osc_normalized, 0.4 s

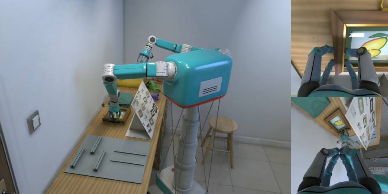R 491 144 397, -13 57 -81, -81 41 41, 5, tips 0 -9 124, 9 0 123, 0 9 123, -9 0 123. L 374 432 47, 1 0 -100, 100 3 1, 34, tips 0 22 121, 25 0 122, 0 -25 122, -24 0 122. Base. Camera -1107 1143 1079, 74 -49 -46, -54 -84 4

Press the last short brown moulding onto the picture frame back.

[0.000, 0.000, 0.000, 0.000, 0.000, 0.000, 0.93, 0.000, 0.000, 0.000, 0.000, 0.000, 0.000, 0.000, 0.000, 0.000, 0.000, 0.000, 0.000, -0.007, -0.010, -0.032, 0.021, 0.027, 0.000, 0.70, 0.000, 0.000, 0.000, 0.000, 0.000, 0.000, 0.000, 0.000, 0.000, 0.000, 0.000, 0.000, 0.000, 0.000, 0.000]
